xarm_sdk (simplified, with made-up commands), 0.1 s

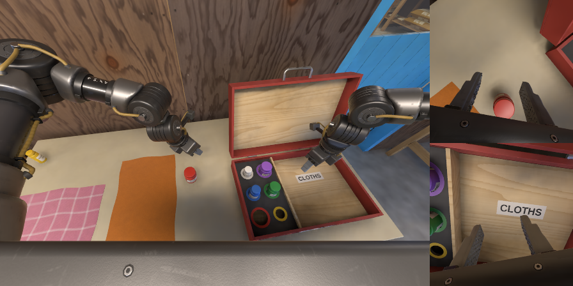R 418 -371 127, 0 0 -100, 49 -87 0, 57. L 480 83 156, 33 -25 -91, -67 -74 -4, 58. Base. Head 0 54. Camera 123 0 675, 59 0 -81, 0 -100 0
right.set_servo_cartesian([417.8, -370.8, 127.0, 180.0, -0.2, 29.7])
right.set_gripper_position(439)
left.set_servo_cartesian([479.6, 83.4, 156.3, -177.4, -24.1, -43.4])
left.set_gripper_position(448)
base.move(0.0, 0.0, 0.0)
head.move(0.0, 54.0)

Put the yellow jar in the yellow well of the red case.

right.set_servo_cartesian([417.7, -370.7, 126.8, 180.0, -0.2, 29.7])
left.set_servo_cartesian([488.3, 143.8, 160.2, -177.1, -24.5, -36.0])
base.move(0.1, 0.0, 0.0)
